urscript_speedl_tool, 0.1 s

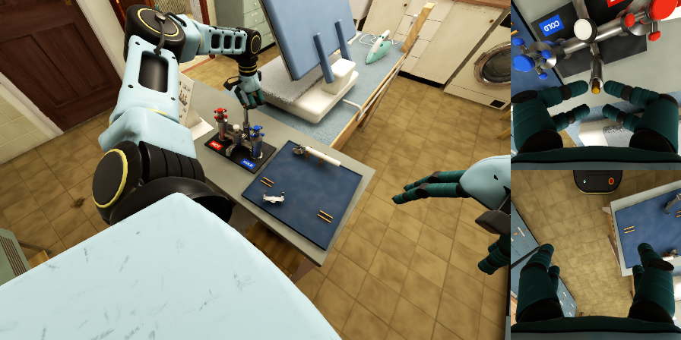R 301 301 120, 0 100 0, -59 0 81, 112, tips 19 -66 131, 19 66 131, -19 66 131, -19 -66 131. L -21 464 636, 3 100 -2, -56 3 83, 17, tips 19 16 109, 19 -16 109, -19 -16 109, -19 17 109. Base. Head 54 53. Camera 633, 0 81 59, 100 0 0

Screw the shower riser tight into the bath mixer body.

speedl(in_tool([0.000, 0.000, 0.000, 0.00, 0.00, 0.00]), a=5) # right
rq_move(0) # right
set_thumb([0.000, 0.000, 0.000]) # right
set_index([0.000, 0.000, 0.000]) # right
set_middle([0.000, 0.000, 0.000]) # right
set_ring([0.000, 0.000, 0.000]) # right
speedl(in_tool([0.000, 0.000, 0.000, 0.00, 0.00, 0.00]), a=5) # left
rq_move(217) # left
set_thumb([0.000, 0.000, 0.000]) # left
set_index([0.000, 0.000, 0.000]) # left
set_middle([0.000, 0.000, 0.000]) # left
set_ring([0.000, 0.000, 0.000]) # left
set_base([0.000, 0.000, 0.00])
set_head([0.00, 0.00])
